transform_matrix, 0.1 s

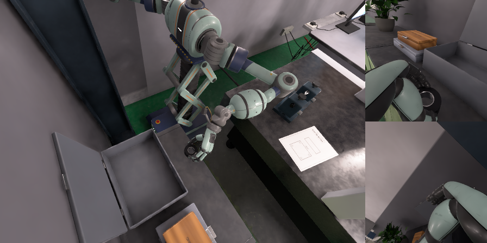R 322 -66 512, -8 99 -7, 100 8 -3, 96, tips 15 -12 123, 21 106 124, 4 106 125, -13 107 122. L 365 542 56, 59 -24 -77, -41 -91 -3, 50, tips 14 -13 124, 24 -77 125, 6 -80 125, -10 -42 56. Camera 585 726 782, -31 -40 -86, -86 51 8
right matrix: 0.028 0.996 -0.080 0.322 0.075 0.077 0.994 -0.066 0.997 -0.034 -0.073 0.512; gripper: 0.096; thumb: 0.015 -0.012 0.123; index: 0.021 0.106 0.124; middle: 0.004 0.106 0.125; ring: -0.013 0.107 0.122
left matrix: 0.697 -0.407 0.591 0.365 -0.328 -0.913 -0.241 0.542 0.638 -0.026 -0.770 0.056; gripper: 0.050; thumb: 0.014 -0.013 0.124; index: 0.024 -0.077 0.125; middle: 0.006 -0.080 0.125; ring: -0.010 -0.042 0.056

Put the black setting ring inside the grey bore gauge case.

right matrix: 0.027 0.996 -0.080 0.321 0.075 0.078 0.994 -0.066 0.997 -0.033 -0.072 0.512
left matrix: 0.711 -0.366 0.600 0.369 -0.298 -0.930 -0.215 0.542 0.637 -0.026 -0.770 0.099; gripper: 0.036; thumb: 0.019 -0.055 0.111; index: 0.022 -0.055 0.120; middle: 0.006 -0.057 0.118
